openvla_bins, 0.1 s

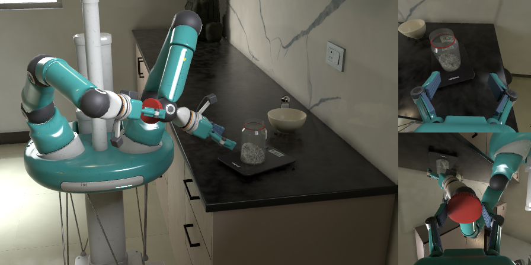R -138 -59 1509, 50 5 87, -85 -18 50, 70. L 91 20 1675, 82 37 45, 29 42 -86, 96. Camera 770, 0 -93 -37

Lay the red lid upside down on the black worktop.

130 130 125 141 131 131 162 126 128 123 125 127 139 255
